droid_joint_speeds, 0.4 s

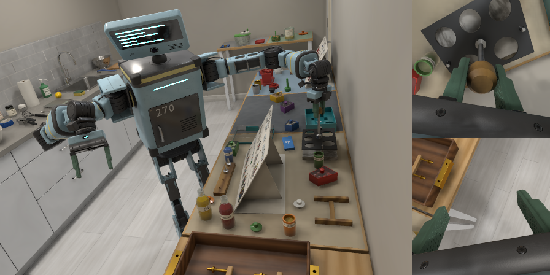R joints 84 70 -50 109 -116 87 42, 518 -438 1200, 63 -13 -77, -19 -98 1, 90. L joints 109 64 -101 70 -85 90 -166, 490 536 1050, -4 0 -100, -14 99 0, 31. Torso joints 505. Base. Camera 1475 -411 1682, -83 33 -45, 44 88 -17

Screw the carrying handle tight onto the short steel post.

[-0.02, 0.00, -0.01, 0.00, 0.00, -0.01, 0.00, 0.18, 0.03, -0.03, -0.09, -0.04, 0.05, -0.02, 0.98, 0.60, 0.004, 0.000, 0.000, 0.000]
